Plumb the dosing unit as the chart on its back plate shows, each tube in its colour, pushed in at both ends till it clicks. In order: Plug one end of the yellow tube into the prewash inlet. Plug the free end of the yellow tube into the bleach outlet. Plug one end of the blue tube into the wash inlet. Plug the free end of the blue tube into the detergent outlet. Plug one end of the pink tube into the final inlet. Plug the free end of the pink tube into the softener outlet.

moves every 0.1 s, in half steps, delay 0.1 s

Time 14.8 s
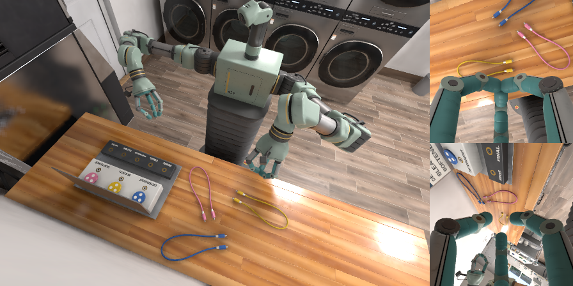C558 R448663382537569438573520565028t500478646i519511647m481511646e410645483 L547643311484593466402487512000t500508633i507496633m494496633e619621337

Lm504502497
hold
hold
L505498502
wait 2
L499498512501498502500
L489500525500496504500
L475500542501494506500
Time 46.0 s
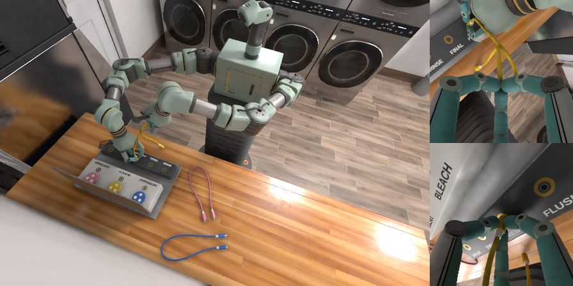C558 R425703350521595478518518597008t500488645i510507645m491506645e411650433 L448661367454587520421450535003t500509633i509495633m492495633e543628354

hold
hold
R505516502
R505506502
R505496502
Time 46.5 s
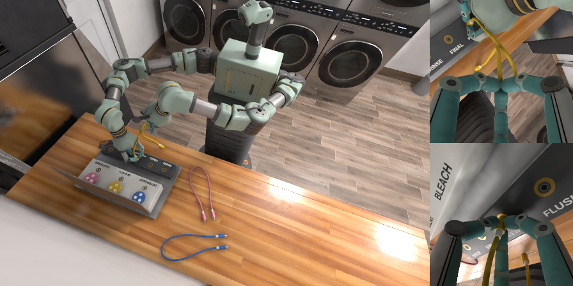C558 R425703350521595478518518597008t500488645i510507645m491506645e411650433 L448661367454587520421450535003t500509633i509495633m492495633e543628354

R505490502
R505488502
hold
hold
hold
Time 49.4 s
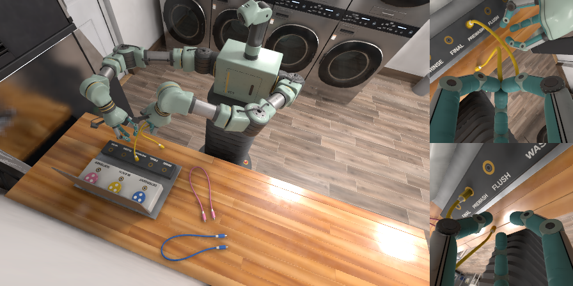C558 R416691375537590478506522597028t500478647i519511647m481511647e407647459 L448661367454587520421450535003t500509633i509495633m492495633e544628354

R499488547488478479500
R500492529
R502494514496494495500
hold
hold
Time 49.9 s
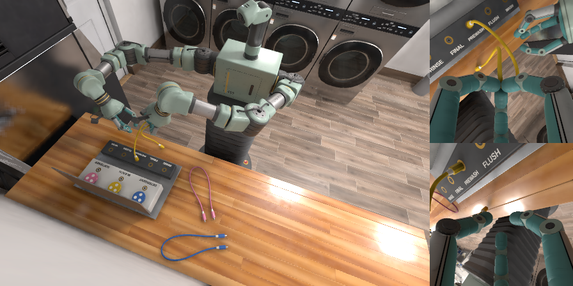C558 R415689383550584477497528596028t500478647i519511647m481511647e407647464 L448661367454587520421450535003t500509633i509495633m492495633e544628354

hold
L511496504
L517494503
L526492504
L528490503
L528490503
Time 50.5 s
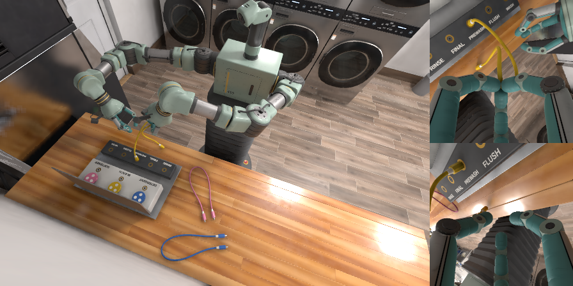C558 R415689383550584477497528596028t500478647i519511647m481511647e407647464 L450660367454587520421450535003t500509633i509495633m492495633e545628353

L523490503
hold
hold
hold
hold
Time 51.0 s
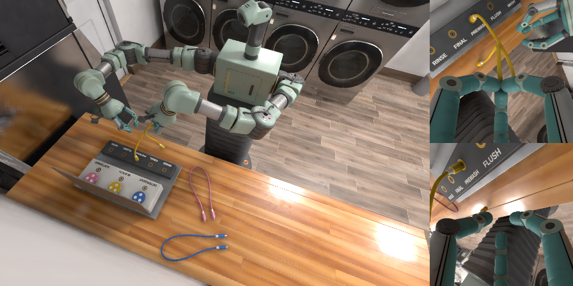C558 R415689383550584477497528596028t500478647i519511647m481511647e407647464 L453659367454587520421450535003t500509633i509495633m492495633e548627351

hold
R519506503505510496500
R534516502508524492500
R555528502513540485500
R569536502516550482500
R580542502518558477500
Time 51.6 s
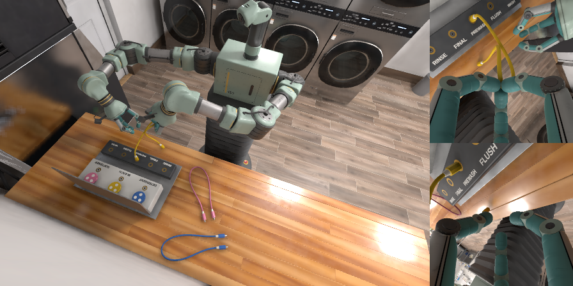C558 R420692382550583474512523597028t500478647i519511647m481511647e407649468 L453659367454587520421450535003t500509633i509495633m492495633e548627351

R584544502520560476500
R586546501521562473500
R584546498520560471500 L505498502
R581546490519552474500
R577546481514542478500
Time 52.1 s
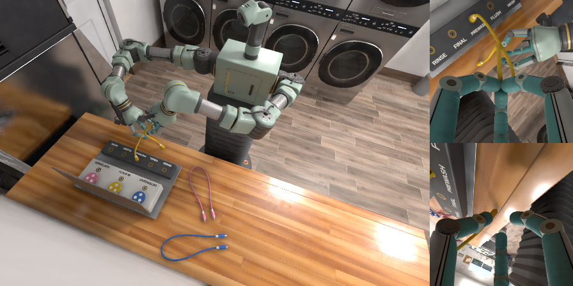C558 R436702382551578464552505585028t500478647i519511647m481511647e408651474 L453659367454587520421450535003t500509633i509495633m492495633e548627350

R565540469509528485500
R553534461
R540522458
R530512463
R520504476
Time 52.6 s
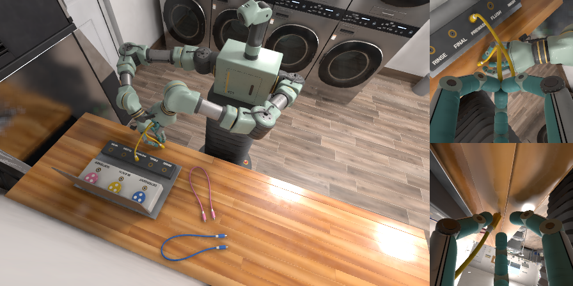C558 R448710375552576460565496576028t500478647i519511647m481511647e407655467 L453660367454587520421450535003t500509633i509495633m492495633e548627350

R512500488
hold
hold
hold
hold
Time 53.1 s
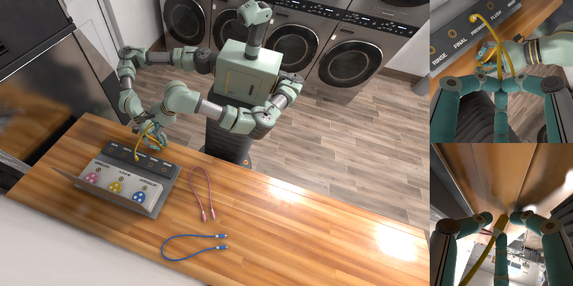C558 R449710372552576460565496576028t500478647i519511647m481511647e407655465 L453659367454587520421450535003t500509633i509495633m492495633e548627351

Rt500505500i495497500m504498500
R503496501
R503496501497500499500t500505500i495497500m504498500
Rt500505500i495497500m505497500
R503496501t500505500i495497500
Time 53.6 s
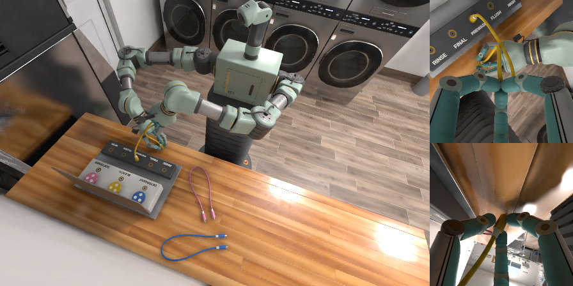C558 R449710372552575459565496576017t500484647i514508647m485509647e407655465 L453659367454587520421450535003t500509633i509495633m492495633e548627351

Rt500505500i494497500m505497500
Rt500504498i494497497m505497497
Rt500512493i484491489m515491490
Rt500519488i476486481m524486482
Rt500521487i475485480m525485481
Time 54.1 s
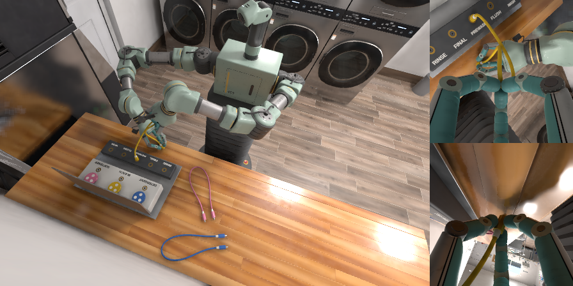C558 R449710372552575459565496576010t500486646i510506646m488507646e407655465 L453659367454587520421450535003t500509633i509495633m492495633e548627350

Rt500520488i477486482
hold
hold
Rt500510495i488492492m513492492
Rt500500499i499500500m501500500
Rt500499500i501501500m499501500
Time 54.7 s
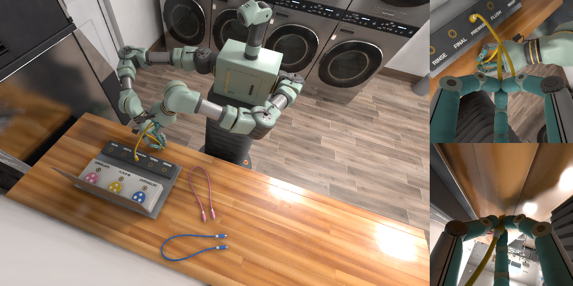C558 R449710372552575459565496576010t500487646i510506646m488508646e407655465 L453659367454587520421450535003t500509633i509495633m492495633e548627350

Rt500498500i502501500m498501500
Rt500497500i503502500m497501500
Rt500495500i506503500m496502500
Rm496502500
Rm498501500
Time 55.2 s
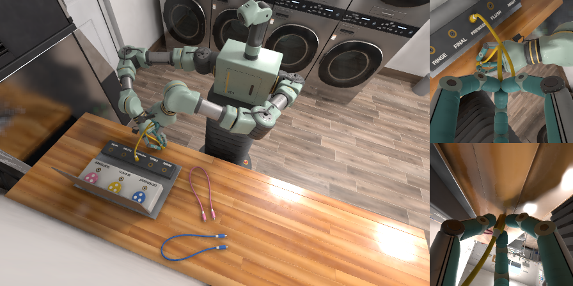C558 R449710372552575459565496576021t500481646i515509646m484510646e407655465 L453659367454587520421450535003t500509633i509495633m492495633e548627350

Ri502501500
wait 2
R504498498
hold
R505498496
hold
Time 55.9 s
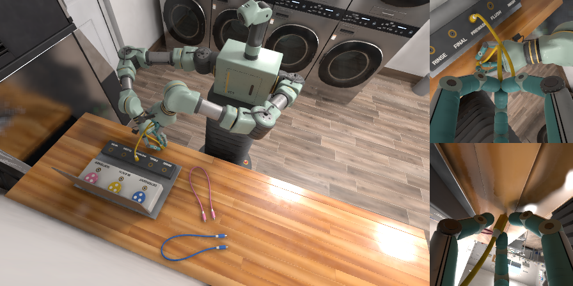C558 R449710372552575459565496576025t500480646i518510646m483511646e407655465 L453659367454587520421450535003t500509633i509495633m492495633e548627350

hold
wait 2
Rt500504500i496498500m503497500
hold
Rt500504500i496498500m504498500
Rt500504500i496498500m504498500
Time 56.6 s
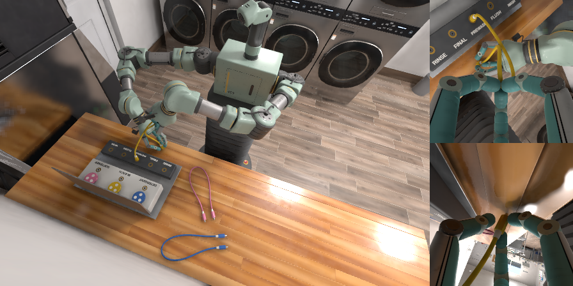C558 R449710371552575459565496576018t500483646i515509647m485508646e407655464 L453659367454587520421450535003t500509633i508495633m492495633e548627350

Rt500504500i496498500m504498500
Rt500504500i499500500m502499500
Rt500506497i491494495m509495495
Rt500513492i481489487m519489487
Rt500519488i474485481m526485481
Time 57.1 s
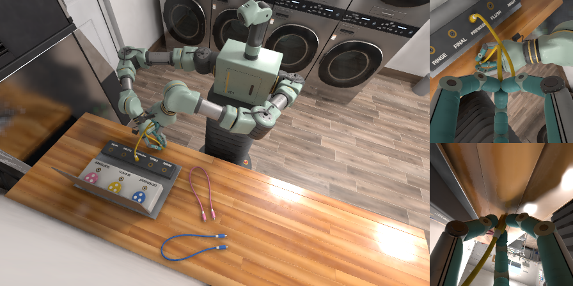C558 R449710371552575459565496576012t500487646i512507646m488508646e407655464 L453659367454587520421450535003t500509633i508495633m492495633e548627350

Ri476486482m524485482
Ri477487483
Rm523485483
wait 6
Lt500494496i490506493m508505493
Lt500507505i504498503m495498503
Lt500525510i521488509m479488509
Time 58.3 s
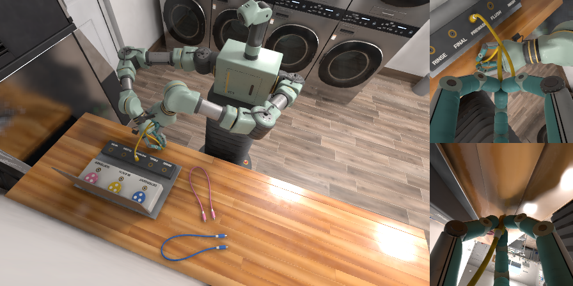C558 R449710371552575459565496576010t500487645i511506645m489507645e407655464 L453659367454587520421450535003t500509633i508495633m492495633e548627350

Lt500531510i527484510m472485510
Ri477488484m522484483 Li523487507m477487507
hold
hold
hold
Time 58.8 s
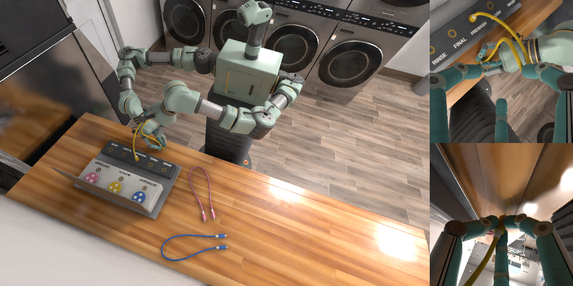C558 R449710371552575459565496576010t500487645i510506645m489507645e407655464 L453659367454587520421450535063t500540644i534480643m466481643e548627350

Lt500501499
hold
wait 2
L509488500
L516474497
L531448491
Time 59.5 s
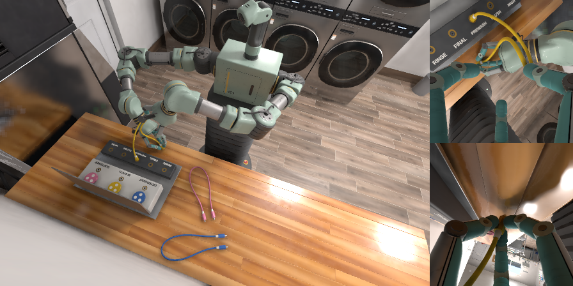C558 R449710371552575459565496576010t500487645i510506645m489507645e407655464 L454658367454587520421450535066t500541643i535480643m465480643e549627350

L549418483
L572402475499494498500
L594404471498484496500
R505482502 L613426470498474495500
R504458505 L626450468498464495500
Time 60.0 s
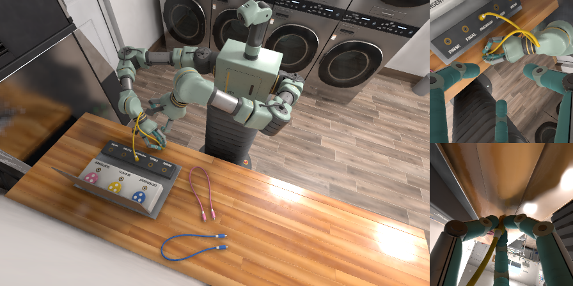C558 R449710371552575459565496576010t500487645i510506645m489507645e407655464 L465643362454587517419451532066t500541643i535480643m465480643e556618348

R501426506 L634470467497456493500
R493394505501500502500e499468503 L639484467497452493500e614486467
R471384498504502505500e499464492 L641492468496448495500
R440392483509504509500 L641498468496448495500
R409416468510508513500 L641498468495448498500
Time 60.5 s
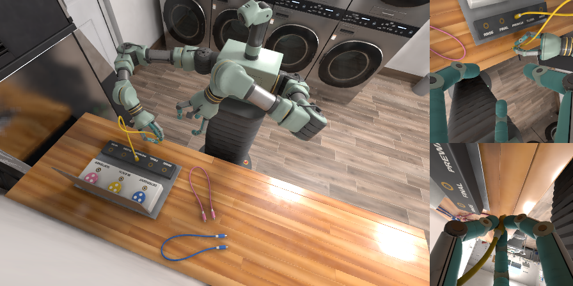C558 R445692371550577460566496575010t500487645i510506645m488507645e407650465 L495639354455589499411455503066t500541643i535480643m465480643e585612340

R388440455512510517500 L639500469496448500500
R379456449513510519500 L639500467495448502500
R375464446513510519500 L639498469493448505500
R380466437514512522500 L641498468494448507500
R390468424515514524500i478487484m522483483 L642498470493448510500
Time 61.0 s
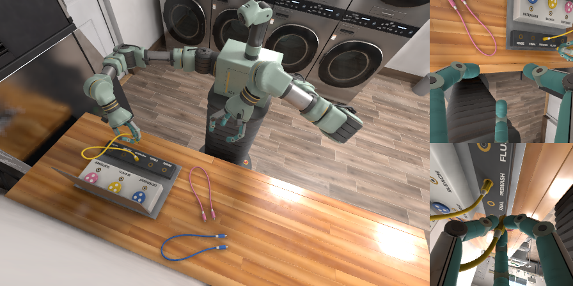C558 R420683361538585464571498571010t500487645i510506645m488507645e407645451 L522639347457588479417452473066t500541643i535480643m465480643e611611340

R414470405517516529500 L636498471494450511500
R447474386518520531500 L623498472494456511500
R482480370518520536500 L605500475496462511500
R514490363516520537500 L588500481495470509500
R532510374514518531500 L562498488497478508500
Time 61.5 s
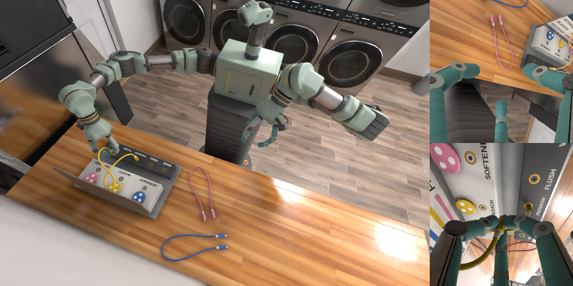C558 R409679339516595472579505562010t500487645i510506645m488506645e415636423 L546639340459583463432445451066t500541643i535480643m465480643e633614344

R541536401509514525500 L537498495
R538556433
R531562462501504508500
R522550481
R515532494
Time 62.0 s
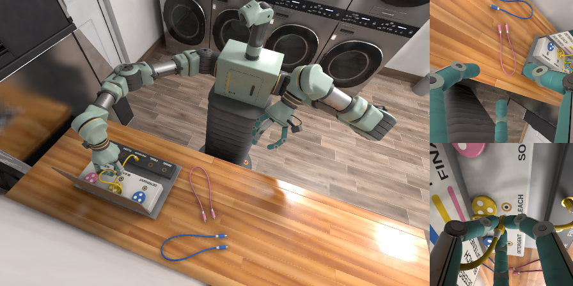C558 R415689324504597476582511557010t500487645i510506645m488506645e423638408 L550639339459582460436443448066t500541643i535480643m465480643e638614346

hold
hold
Rt499519488i479488485
Rt500519489i477487483m524486483
hold
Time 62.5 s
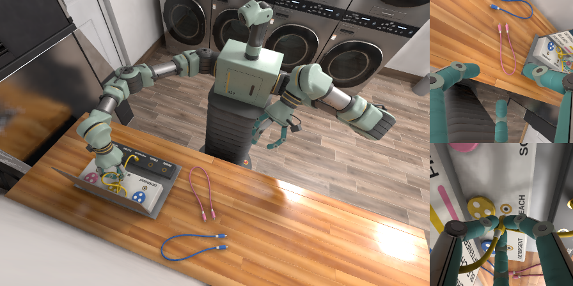C558 R416691324504597476582511557009t500487645i510506645m488507645e423640408 L550639339459582460436443448066t500541643i535480643m465480643e638614346

hold
hold
R499496503 L499498503
hold
hold
hold
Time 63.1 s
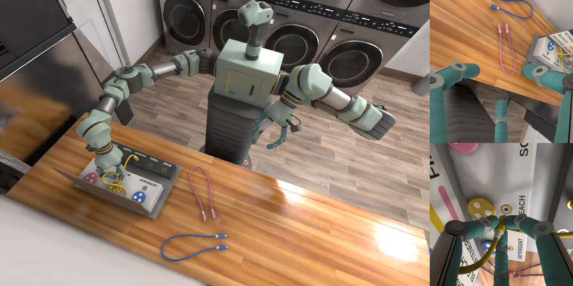C558 R416690324504597476582511557009t500487645i510506645m489507645e423640408 L550639339459582460436443448066t500541643i535480643m465480643e637614346

R492496508
R483494512
R468492521
R460490524
R457490526
R460490524
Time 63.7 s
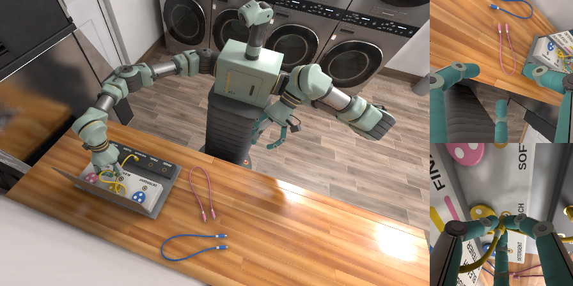C558 R410690326504597476581511557009t500487645i510506645m489507645e422639410 L550639339459582460436443448066t500541643i535480643m465480643e637614346

R466492522
R472492517
R483494512
hold
hold
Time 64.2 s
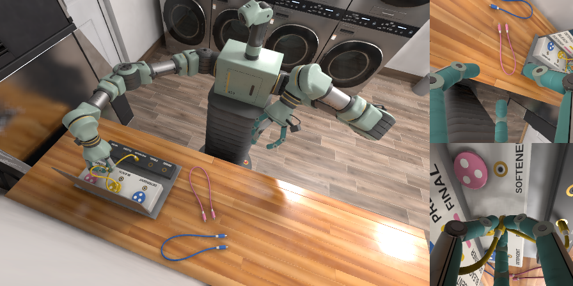C558 R404689329504597476582511557009t500487645i510506645m489507645e421639412 L550639339459582460436443448066t500541643i535480643m465480643e637614346

hold
R501488506
R499476513
R496462521
R494452527
R493446529
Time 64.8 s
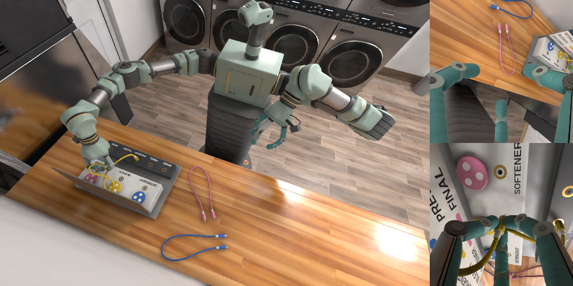C558 R403685331504597476582511557009t500487645i510506645m489507645e420636414 L550639339459582460436443448066t500541643i535480643m465480643e637614346

R493444529
R495448528
R496452526
R496462521
R499468518
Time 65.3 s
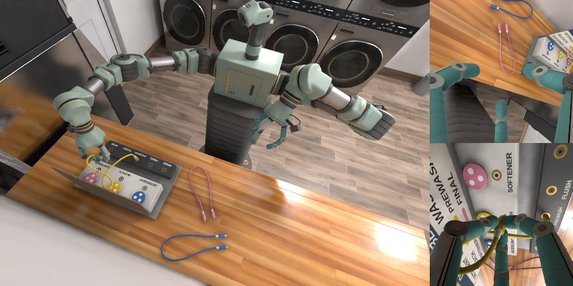C558 R401675336504597476582511557009t500487645i510506645m489507645e419631418 L550639339459582460436443448066t500541643i535480643m465480643e637614346

R501478513
R501486508
hold
hold
hold
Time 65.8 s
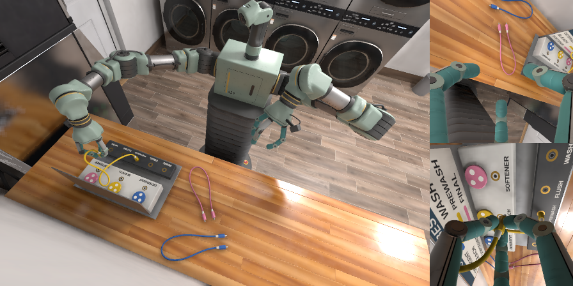C558 R401672338504597476581511557009t500487645i510506645m489507645e418630419 L550639339459582460436443448066t500541643i535480643m465480643e637614346

hold
hold
hold
R505496502
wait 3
R493506499
R483518497
R468536492
R462548488
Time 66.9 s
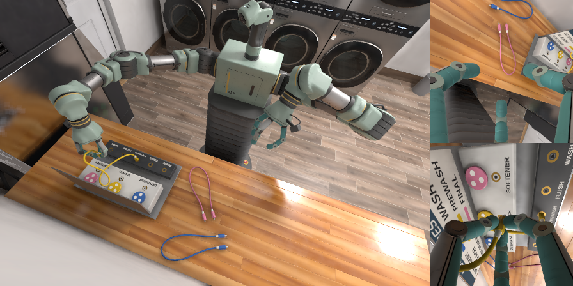C558 R399674337504597476582511557009t500487645i510506645m489507645e419631417 L550639339459582460436443448066t500541643i535480643m465480643e637614346

R465560485
R477568484
R500568480
R522564480
R544548476
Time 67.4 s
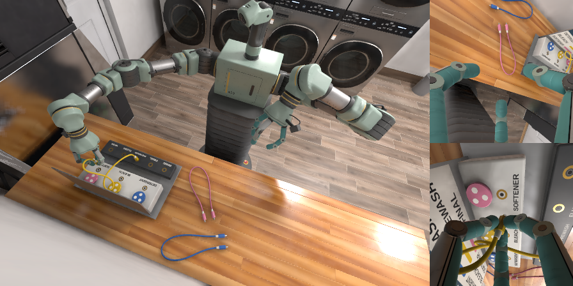C558 R394687334504597476582510557009t500487645i510506645m489507645e421638412 L550639339459582460436443448066t500541643i535480643m465480643e637614346

R562530472
R572514470
R577504470
R573498472
R566496475
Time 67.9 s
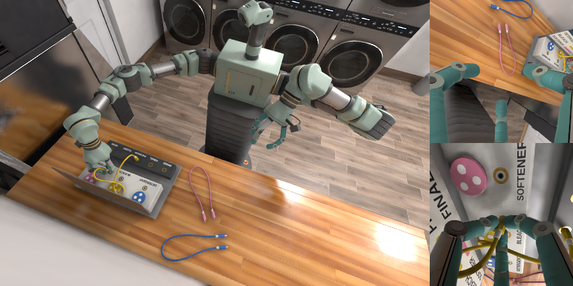C558 R405693328504597476582511557009t500487645i510506645m489507645e421641411 L550639339459582460436443448066t500541643i535480643m465480643e637614346

R555496482
R544496487
R529496492
hold
hold
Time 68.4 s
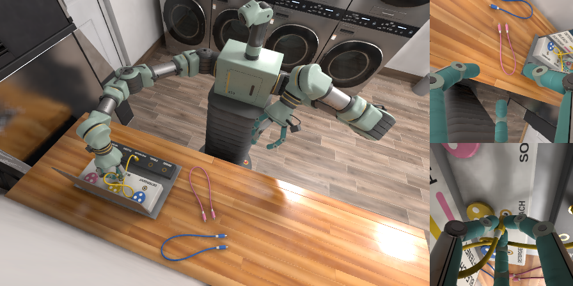C558 R415692324504597476581511557009t500487645i510506645m489507645e423640408 L550639339459582460436443448066t500541643i535480643m465480643e637614346

hold
R503498503
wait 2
R503500503496500502500
R504504505493500503500
R503506507491500504500
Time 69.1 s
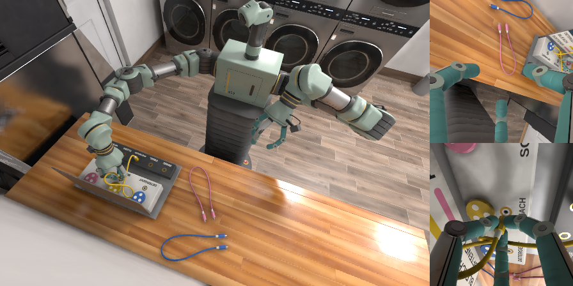C558 R416693323503597475581512557009t500487645i510506645m489507645e422641409 L550639339459582460436443448066t500541643i535480643m465480643e637614346

R503506507493500503500
R502508505
R503510503
R503512503
R503512501
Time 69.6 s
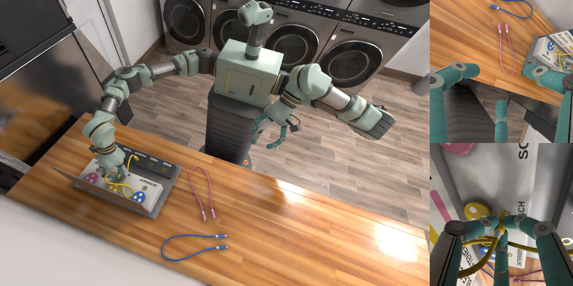C558 R416695324502596471581515556009t500487645i510506645m489507645e421643411 L550639340459582460436443448066t500541643i535480643m465480643e637614346

hold
R503510501
R503508501500500500500
hold
hold
hold
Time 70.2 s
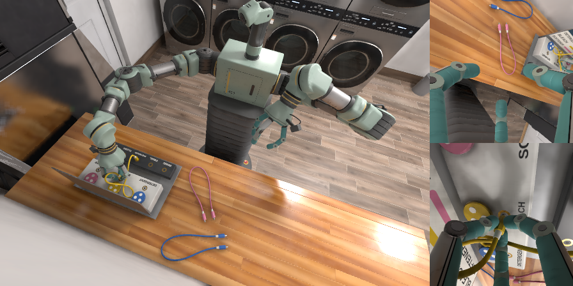C558 R416695324502596471581516556009t500487645i510506645m489507645e420643412 L550639340459582460436443448066t500541643i535480643m465480643e637614346

R503510503t500527481i467481469m534480469
R503512503t500534474i461477458m540477458
R503516501t500534473i460477456m540476457
R503520501
R503526501
